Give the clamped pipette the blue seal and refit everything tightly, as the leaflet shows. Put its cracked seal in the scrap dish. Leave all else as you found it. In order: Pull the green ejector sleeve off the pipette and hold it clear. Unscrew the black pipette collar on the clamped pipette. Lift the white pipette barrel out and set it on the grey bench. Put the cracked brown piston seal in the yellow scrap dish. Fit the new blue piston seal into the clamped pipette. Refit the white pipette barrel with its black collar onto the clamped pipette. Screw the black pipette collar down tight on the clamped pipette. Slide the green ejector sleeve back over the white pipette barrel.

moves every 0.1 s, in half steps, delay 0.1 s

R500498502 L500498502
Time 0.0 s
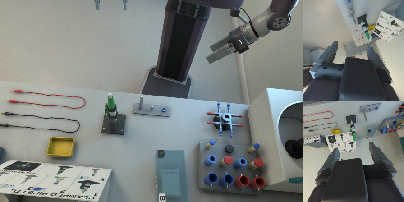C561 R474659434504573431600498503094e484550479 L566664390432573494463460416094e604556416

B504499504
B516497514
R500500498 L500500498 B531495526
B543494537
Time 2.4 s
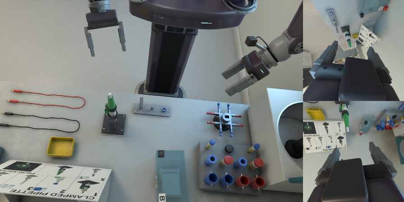C561 R476660381519573435597497526094e476549427 L575664358435573480483460410094e607556392

R504524526512478505500
R503532534517472508500
R500538544521466510500
R495544554523460512500
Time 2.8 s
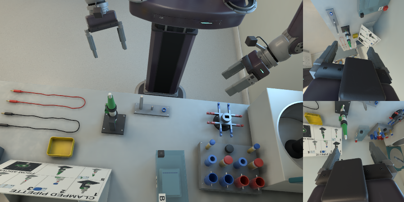C561 R477666387526580446591498542094e472551425 L575664358435573479483460410094e607556392

R486550565525452516500
R475554572524446518500
R459556577524440522500
R443558577524434526500
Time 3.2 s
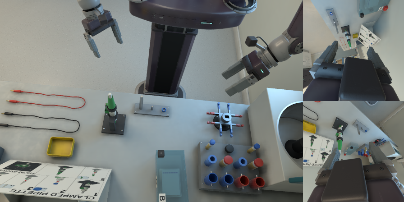C561 R473677401531591472570499571094e464555422 L575664358435573480483460410094e607556392

R425560574523428530500
R408562566519422534500
R393562553513418537500
R385560532507416539500
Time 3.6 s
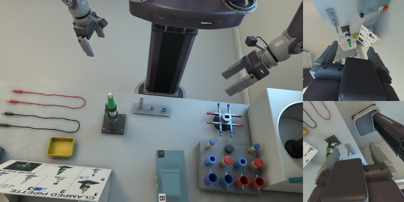C561 R456690415517599498524498597094e452563419 L575664358435573479483460410094e607556392

R381560509498414540500e454556494
R383560483490412541500e450562495
R396556454482412541500e450566497
R415552436474414538500e452568500
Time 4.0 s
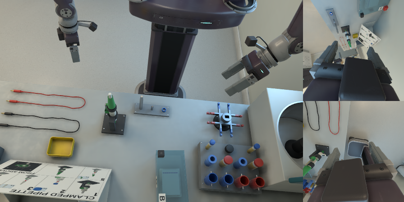C561 R431703415490599497463499593094e441575418 L575664358435573479483460410094e607556392

R437546418467416535500e455572506
R466540409461418531500e459574510
R497530403455420526500e463576513
R524518408450424520500e466574517
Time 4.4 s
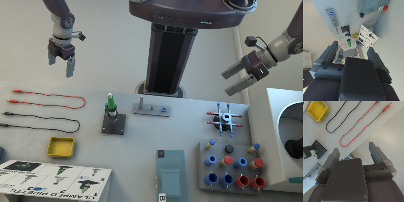C561 R420713397479591463416502554094e432590418 L575664358435573479483460410094e607556392

R550508414447428513500e470574517
R569498428445434509500e474574520
R583490445445440503500e476572518
R592482462448444499500e484568521 Le500500498
